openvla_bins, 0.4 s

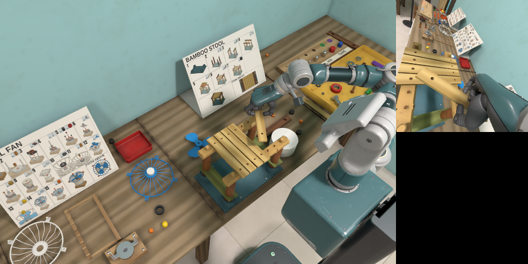R 224 -61 1198, -3 61 79, -100 -1 -4, 14, tips 17 26 106, 17 67 107, 6 43 70, -10 40 63, -20 38 55. Base. Camera 1181, 0 -61 -80

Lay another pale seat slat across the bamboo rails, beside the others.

119 146 124 125 83 91 0 128 128 128 128 128 128 128 128 128 128 128 128 128 128 128 128 128 128
